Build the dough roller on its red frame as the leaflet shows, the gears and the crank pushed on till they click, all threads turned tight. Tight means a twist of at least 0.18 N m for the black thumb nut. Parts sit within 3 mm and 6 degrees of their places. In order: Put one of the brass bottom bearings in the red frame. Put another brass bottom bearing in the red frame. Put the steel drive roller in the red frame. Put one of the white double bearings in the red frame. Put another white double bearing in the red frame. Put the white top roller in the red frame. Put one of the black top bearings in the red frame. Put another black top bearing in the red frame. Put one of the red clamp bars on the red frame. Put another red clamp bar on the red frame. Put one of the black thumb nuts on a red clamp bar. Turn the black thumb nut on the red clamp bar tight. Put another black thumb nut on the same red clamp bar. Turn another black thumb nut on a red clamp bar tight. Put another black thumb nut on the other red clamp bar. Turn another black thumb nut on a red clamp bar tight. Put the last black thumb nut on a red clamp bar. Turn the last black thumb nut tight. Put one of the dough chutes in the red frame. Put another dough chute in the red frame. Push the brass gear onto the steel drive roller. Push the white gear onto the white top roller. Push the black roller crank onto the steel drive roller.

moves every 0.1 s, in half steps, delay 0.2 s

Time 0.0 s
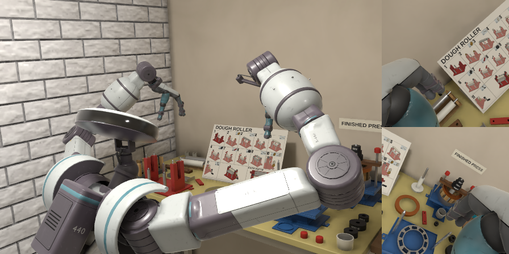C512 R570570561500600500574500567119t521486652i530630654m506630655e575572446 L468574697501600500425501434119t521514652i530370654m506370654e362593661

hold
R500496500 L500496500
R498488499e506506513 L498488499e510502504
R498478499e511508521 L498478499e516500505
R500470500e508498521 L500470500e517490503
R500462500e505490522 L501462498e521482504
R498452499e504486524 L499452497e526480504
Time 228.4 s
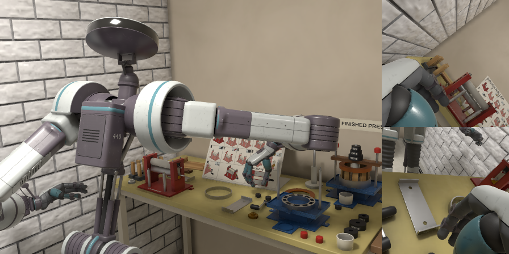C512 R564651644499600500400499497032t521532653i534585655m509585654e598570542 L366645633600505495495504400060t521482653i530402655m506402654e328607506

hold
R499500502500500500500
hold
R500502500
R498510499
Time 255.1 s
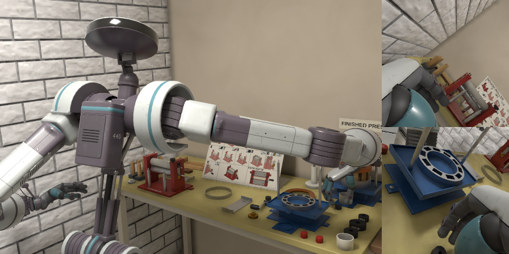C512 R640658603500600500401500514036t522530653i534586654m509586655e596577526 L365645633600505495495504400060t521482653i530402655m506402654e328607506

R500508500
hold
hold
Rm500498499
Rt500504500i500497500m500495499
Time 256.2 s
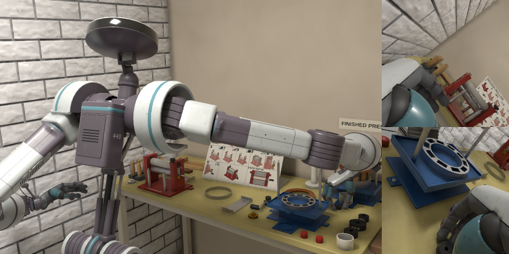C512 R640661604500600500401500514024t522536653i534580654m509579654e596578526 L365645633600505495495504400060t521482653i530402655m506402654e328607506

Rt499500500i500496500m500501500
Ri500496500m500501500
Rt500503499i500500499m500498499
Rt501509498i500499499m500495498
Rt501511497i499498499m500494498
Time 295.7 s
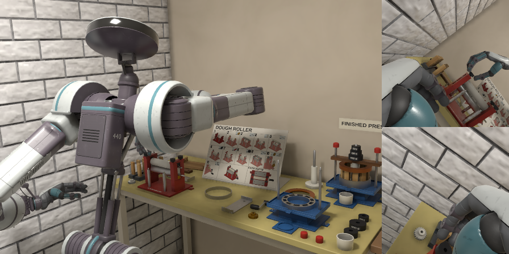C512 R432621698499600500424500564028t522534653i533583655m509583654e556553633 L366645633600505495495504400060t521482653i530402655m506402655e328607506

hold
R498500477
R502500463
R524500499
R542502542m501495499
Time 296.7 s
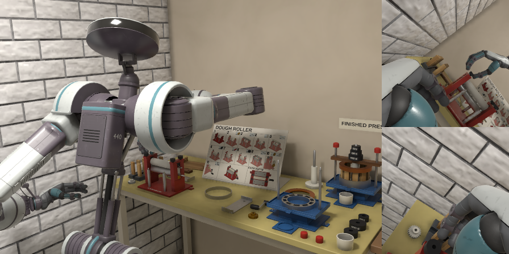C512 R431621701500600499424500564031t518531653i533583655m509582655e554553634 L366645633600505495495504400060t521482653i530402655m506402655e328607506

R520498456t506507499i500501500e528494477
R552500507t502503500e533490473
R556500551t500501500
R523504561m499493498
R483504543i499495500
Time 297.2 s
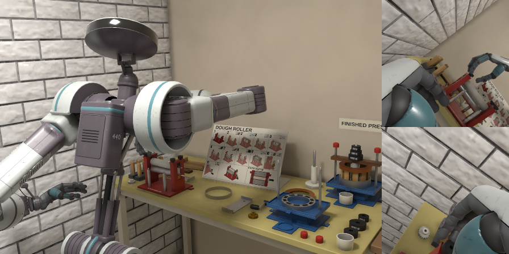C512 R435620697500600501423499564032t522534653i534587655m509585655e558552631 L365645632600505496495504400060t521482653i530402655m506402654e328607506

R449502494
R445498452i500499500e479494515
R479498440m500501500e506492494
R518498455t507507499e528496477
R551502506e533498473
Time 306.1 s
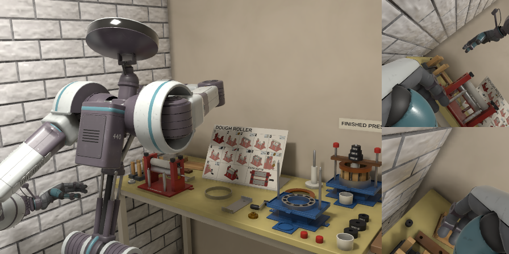C512 R436607749501600498547501588035t521530653i534586654m509586654e514547655 L366645632600505495495504400060t521482653i530402655m506402655e328607506

R510558605503464502500e456546510
R509580588504466500500e455558508
R506598567504468500500e459568505
R504614543504470500500e471574501
R503618521504474500500e482572496
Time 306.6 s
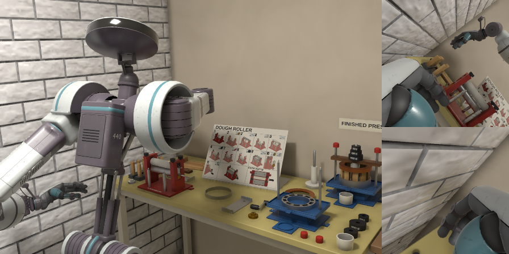C512 R439622777501600498516502599035t521530653i534586654m509586654e501560658 L365645633600505495495504400060t521482653i530402655m506402654e328607506

R500612507503480502500e486568492
R500598500502484501500e487566490
R499572497
R498540499
R498516499
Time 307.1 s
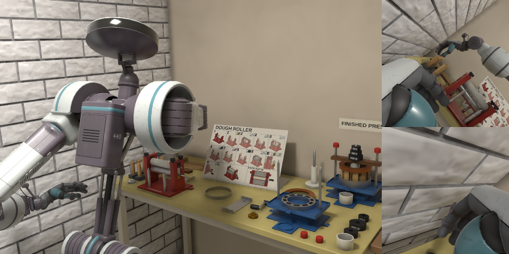C512 R440650781500600499496501600035t521530653i534586654m509586654e496576656 L366645633600505495495504400060t521482653i530402655m506402654e328607506

hold
hold
hold
R502512501500498500500
R502522504
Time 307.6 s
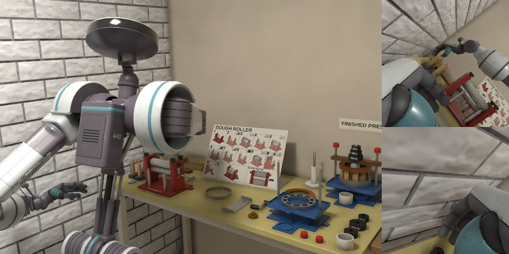C512 R439653781500600500496500600035t521530653i534586654m509586654e495577656 L365645633600505495495504400060t521482653i530402655m506402655e328607506

R501532503
R499532502
R502526501
R503516499
R501508498
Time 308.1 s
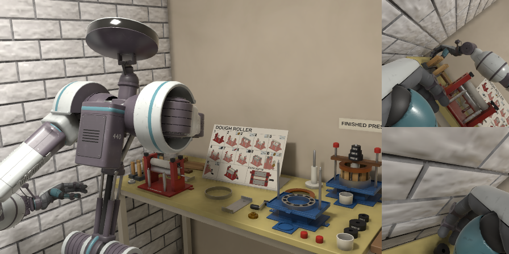C512 R440660782500600500495500600035t521530653i534586654m509586654e492582655 L365645633600505495495504400060t521482653i530402655m506402655e328607506

R500504500
Ri500501501m500499500
Rt501507499i499498500m500496499
Rt501513498i499495499m500494498
Rt501513498i499494499m500493498
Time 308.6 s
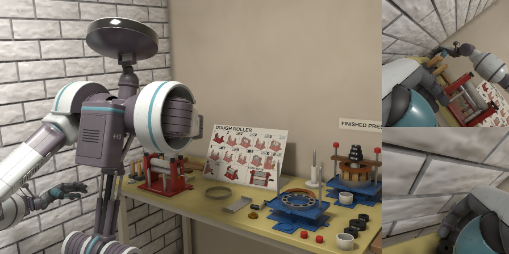C512 R440661782500600500495500600035t521530653i534586654m509585654e491582655 L365645632600505495495504400060t521482653i530402655m506402654e328607506

Rt501509498i500495499
Rt500503500
Rt500503500i500498500m500496500
Ri500498500
Rt500503499m500497499
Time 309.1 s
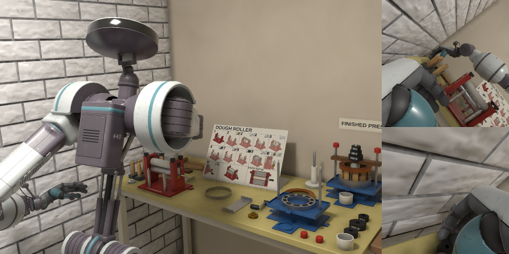C512 R440662782500600500495500600019t522541652i533580653m509580653e491582655 L365645633600505495495504400060t521482653i530402655m506402654e328607506

Rt500501499i500500499m500500499
Rt500500499i500501500m500501500
Rt500499500i500502500m500501500
Rt500499500i500502500m500502500
Rt500499500i500502500
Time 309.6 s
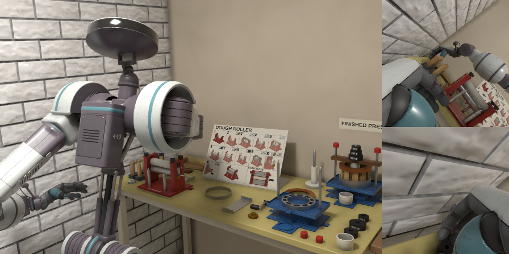C512 R440662782500600500495500600020t522540651i533581653m509580653e491582655 L365645633600505495495504400060t521482653i530402655m506402654e328607506

Rt500498500i500502500m500503500
Ri500501500m500502500
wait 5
R500504500
R500508500
R500500500
hold
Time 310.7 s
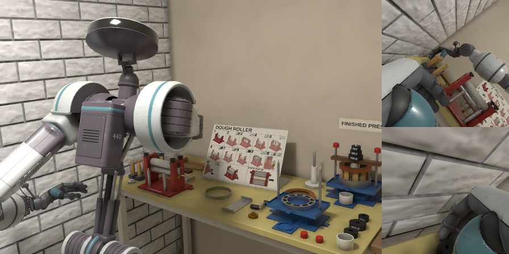C512 R440662782500600500495500600025t522538651i533583653m509584653e491582655 L365645632600505495495504400060t521482653i530402655m506402655e328607506

Rt500499501
Rt500496501i500501501m500501500
Rt500495501
Rt500495501
Rt499497501i500501501m500501501
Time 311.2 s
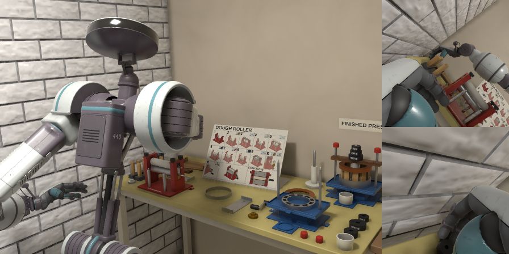C512 R440661782500600500495500600028t522535652i533583654m509584653e491582655 L365645633600505495495504400060t521482653i530402655m506402654e328607506

Rt499502501i500498501m500497501
Rt499503501i500497501
Rt500504500i500495500m500496500
Rt500505500i500493500m500495500
Rt500505499i500493499
Rt500505500i500494500m500495500
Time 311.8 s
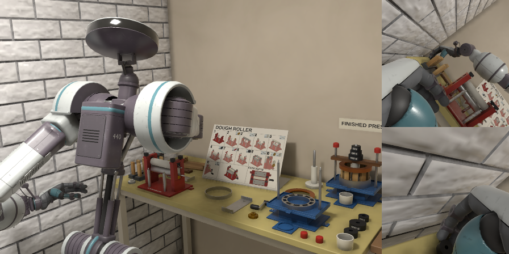C512 R440661782500600500495500600023t521536653i533579655m509580654e491582655 L365645632600505495495504400060t521482653i530402655m506402654e328607506

Rt500501500i500499500m500495500
Rt500504499i500498499m500499499
Rt501508497i499497498m499498498
Rt501513496i499494498m499496498
hold
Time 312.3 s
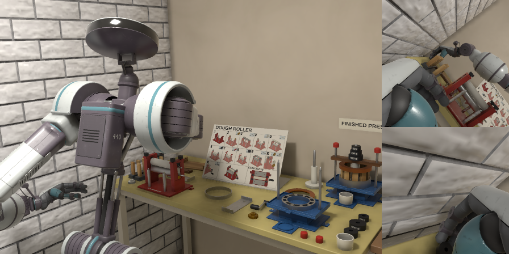C512 R440661782500600500495500600018t521538653i534575654m509577654e491582655 L365645632600505495495504400060t521482653i530402655m506402654e328607506

Rt501511497
Rm500495498
hold
R500500500
R500482500
R500458500
R502422501500492500500
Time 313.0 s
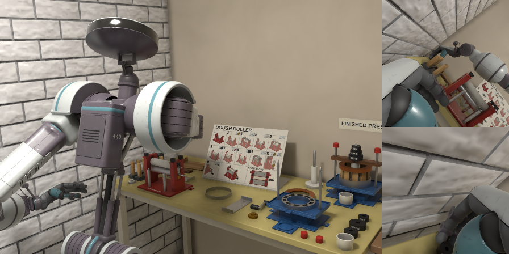C512 R440661782500600500495500600016t521539653i534575654m509577654e492582655 L365645633600505495495504400060t521482653i530402655m506402655e328607506

R499394497500484500500e541448506
R500376493500478500500e549438504
R501376484500474500500e554440500
R500386462500472500500e572450493
R498394438500470500500e588456484
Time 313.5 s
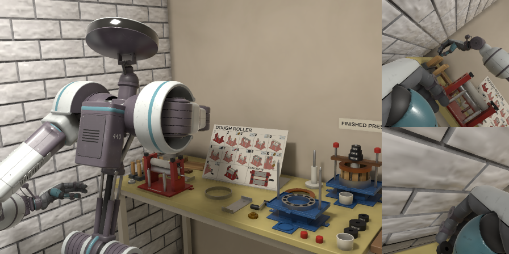C512 R440636781501600501483499599016t521539653i534575654m509577654e504568656 L365645633600505495495504400060t521482653i530402655m506402655e328607506

R501418411499466502500e601470473
R501436395499464502500e604480465
R503464382499464502500e601496459
R501478376499466502500e593504456
R500490375497466501500e585508454
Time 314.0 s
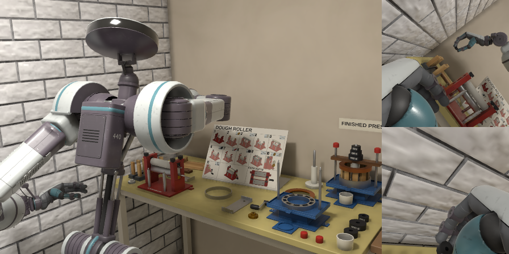C512 R440613759501600503454498589016t521539653i534575654m509577654e531561648 L365645632600505495495504400060t521482653i530402655m506402654e328607506

R499500372497468501500e575512455
R499502372497470501500e569512453
R500502375496472502500e564510453
R499510384496478502500
R499522398497484501500
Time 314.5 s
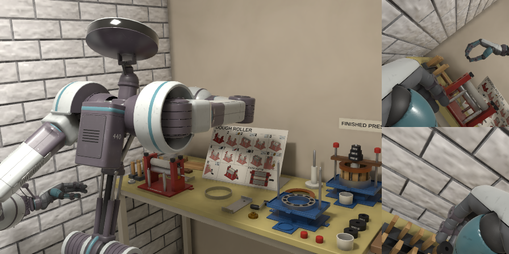C512 R440611725500600505430497572016t521539653i534575654m509577654e552563635 L365645633600505495495504400060t521482653i530402655m506402654e328607506

R499530433
R501532472
R499522494
R500510500497498501500
hold
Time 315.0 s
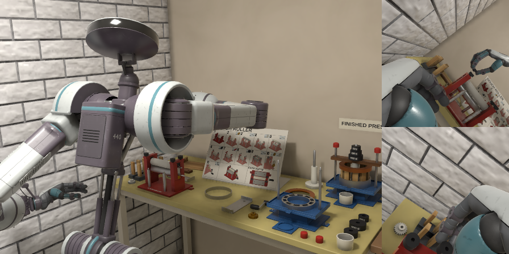C512 R440617707499600504424497565016t521539653i534575654m509577654e558568629 L365645632600505495495504400060t521482653i530402655m506402654e328607506

hold
R498502499
R500504500499500502500
R503508502497500505500t502510498
R505510503
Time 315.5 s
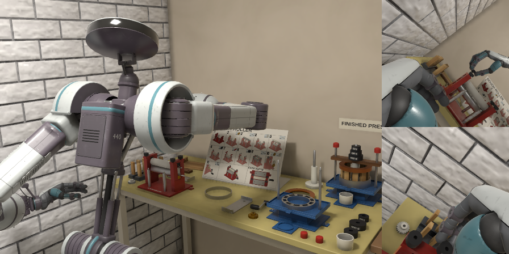C512 R440617707499600503423497564016t521539653i534575654m509577654e558569629 L366645632600505495495504400060t521482653i530402655m506402654e328607506

R503510502498500503500
R500508500
R500510500
R500510500
R500512500
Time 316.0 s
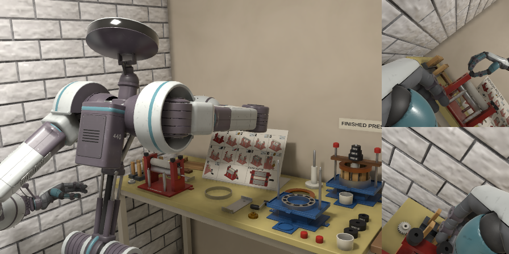C512 R441620707496600502424496564016t521539653i534575654m509577654e559571628 L366645633600505495495504400060t521482653i530402655m506402654e328607506

hold
hold
R500500500
hold
hold
hold
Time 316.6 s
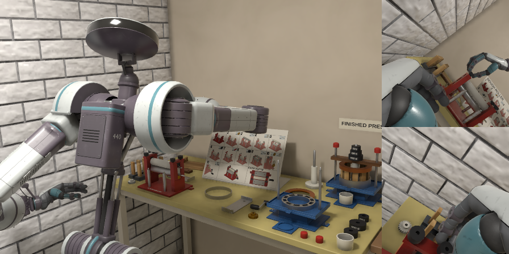C512 R441621707496600502424496564019t521538653i534576655m509578654e559572628 L365645633600505495495504400060t521482653i530402655m506402655e328607506

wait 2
Rt501506499i499497499m500497499
Rt500501500i500499500m500499500
Rt500499500i500501500m500501500
hold
Rt500499500i500501500m500501500
Ri500501500m500501500
Rt500496500i500504500m500504500
Rt500495500i500504500m500505500
Rt500497500i500505500m500503500
hold
R498500499499500497500m500499500
R497500501497500493500i500501500
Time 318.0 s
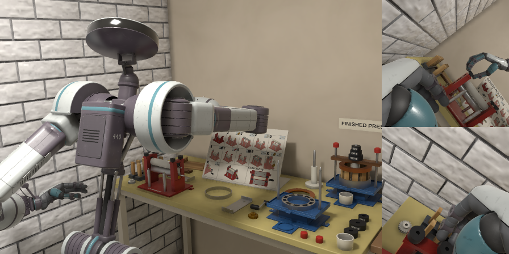C512 R441621707496600502424496564028t521533653i534581655m509583654e559572628 L365645633600505495495504400060t521482653i530402655m506402655e328607506

R495500492497500493500
R494500472498500496500
R503500472
R532500513
R539502548
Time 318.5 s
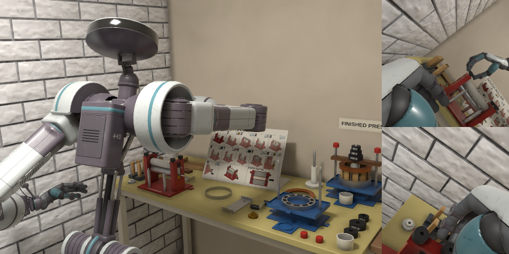C512 R440621704500600500423500564030t521533653i534582655m509586655e559570628 L365645633600505495495504400060t521482653i530402655m506402655e328607506

R508502552m500493498
R472502530m500498499e469492528
R446500481
R454498448m500501500
R492500441t505506500
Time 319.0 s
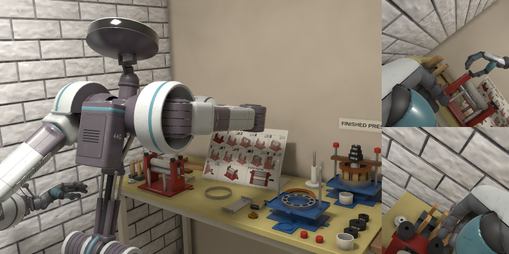C512 R440621712500600499424500564031t519531654i534583655m509582654e555570632 L366645633600505495495504400060t521482653i530402655m506402654e328607506

R532498471t504506499
R556500523t501501500e526492481
R547502557
R511504558498502499500m499493499
R472502530
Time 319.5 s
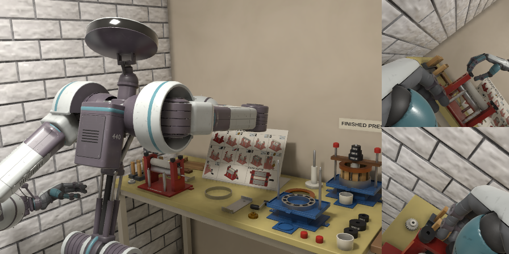C512 R443621706500600500423500564032t522534653i534585655m509587655e559569628 L365645632600505496495504400060t521482653i530402655m506402655e328607506

R447500479
R455498444
R492500441m500501500e519498484
R531500472t503505499
R556500523t500501500
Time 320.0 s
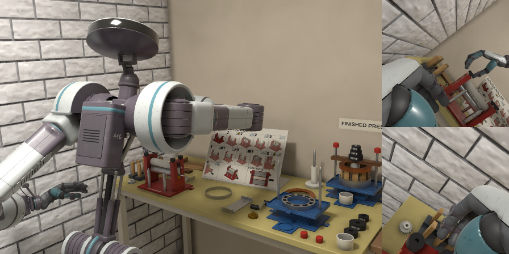C512 R436621705500600499424501565031t521531654i534583655m509582655e556570630 L365645633600505495495504400060t521482653i530402655m506402654e328607506

R548502556m500498499
R513502560m499492498
R473502533m500497499
R446500481e476496520
R454500445m500501500e495494504
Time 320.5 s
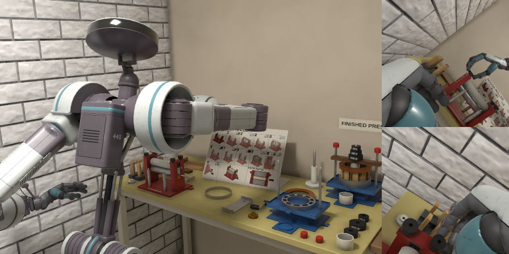C512 R443621712500600499424500565029t521533654i534583655m509582654e555570631 L366645633600505495495504400060t521482653i530402655m506402654e328607506

R492500441t505506499
R532500471t504506499
R556498523t501501499
R547500557m500498500
R511504558m499492498
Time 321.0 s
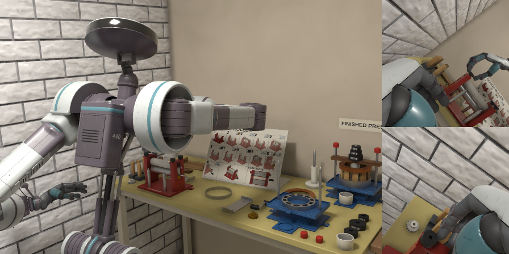C512 R440621703500600500423500564031t522534653i534583655m510588655e559570628 L365645632600505495495504400060t521482653i530402655m506402654e328607506

R472504530m500497499e470494526
R447500479m500499500e478492520
R454496445e497496505
R491498443t504506500m500501500e519502484
R533498473t503505500
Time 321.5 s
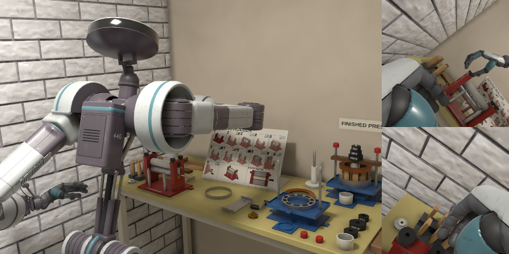C512 R438621709500600499424501565035t518527653i534583655m509582654e555569632 L366645633600505495495504400060t521482653i530402655m506402655e328607506

R557500521t501501500
R548504556
R511504558t499499500m499493499
R472504530
R445500478e477494521
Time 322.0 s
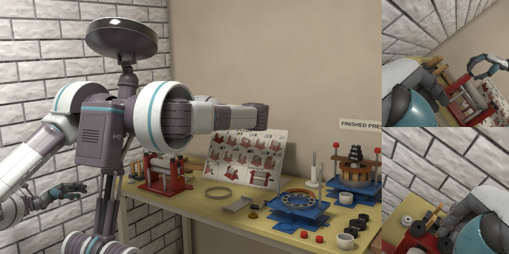C512 R444621710500600500424500565031t522533653i534586655m509584654e557569629 L365645632600505495495504400060t521482653i530402655m506402655e328607506

R456498454e493492507
R495498474t505506500
R528500501t504506500
R527502510t501502500
hold
